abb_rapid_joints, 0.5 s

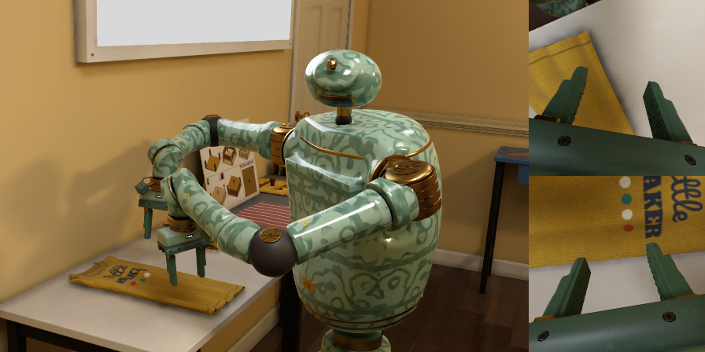R joints 95 79 -92 126 -124 94 -25, 407 -334 118, 9 8 -99, 70 -71 1, 58. L joints 79 0 -73 85 119 -126 40, 432 -75 110, -11 -7 -99, 99 8 -12, 58. Torso joints 280. Base. Camera 958 1233 685, -46 -85 -23, -88 47 4
T_ROB_R: MoveAbsJ [94.8,78.5,-91.5,125.8,-123.7,93.7,-25.0], vmax, fine, tool0;
T_ROB_R: g_MoveTo 57.7;
T_ROB_L: MoveAbsJ [79.2,-0.2,-73.0,85.0,119.1,-126.2,40.0], vmax, fine, tool0;
T_ROB_L: g_MoveTo 57.8;
Set_torso [280.3];
Set_base [0.0,0.0,0.0];

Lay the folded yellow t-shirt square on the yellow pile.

T_ROB_R: MoveAbsJ [92.8,83.9,-90.9,133.0,-124.9,91.1,-16.0], vmax, fine, tool0;
T_ROB_R: g_MoveTo 59.3;
T_ROB_L: MoveAbsJ [79.0,-0.7,-72.3,84.0,118.2,-126.4,37.2], vmax, fine, tool0;
T_ROB_L: g_MoveTo 60.8;
